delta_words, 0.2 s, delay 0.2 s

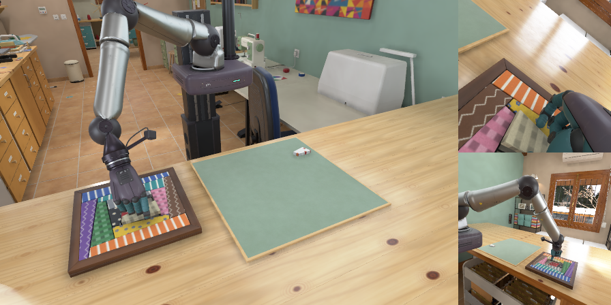R -240 507 547, 8 100 4, 49 -1 -87, 21, tips 17 22 107, 17 70 108, 6 45 63, -10 42 56, -22 42 51. Base. Camera 536, -2 51 86, 100 3 0

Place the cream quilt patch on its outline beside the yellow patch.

R left 2 down 9 near 1 tipnear 2 tipleft 3 close 15t500504499i501494498r500500500l500500500 B500500500
